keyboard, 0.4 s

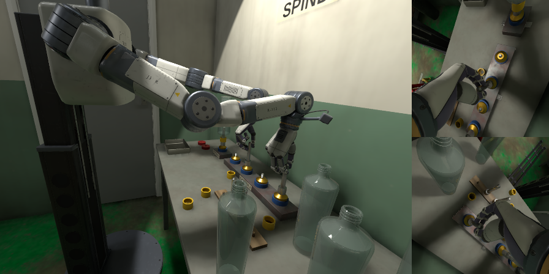R 287 279 575, 37 90 21, -79 43 -45, 12, tips 15 34 124, 24 59 125, 6 62 126, -10 43 56, -22 42 51. L 212 283 793, 41 90 -13, 87 -43 -24, 12, tips 14 -35 124, 23 -61 125, 5 -63 126, -10 -43 56, -22 -42 51. Base. Camera 1166, 1 30 95, 100 -4 0

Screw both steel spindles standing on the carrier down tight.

R> e1 x12 L> e1 x12
